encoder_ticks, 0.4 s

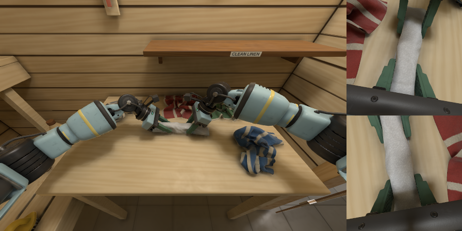R joints 115 30 -84 84 -82 71 -39, 589 -73 823, 1 43 -90, 100 -1 1, 39. L joints 100 29 -69 81 -75 60 -52, 592 20 822, 0 -77 -64, -100 0 -1, 33. Torso joints 316. Base. Head 0 42. Camera 226 0 1223, 74 0 -67, 0 -100 0
3351,2387,1096,2999,1114,2850,1605,39,3182,2375,1261,2969,1199,2726,1461,33,316,0,0,2048,2047,2525

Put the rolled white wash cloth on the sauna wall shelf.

3370,2392,1082,3009,1129,2847,1611,35,3190,2380,1262,2984,1199,2728,1476,29,315,0,0,2048,2046,2525
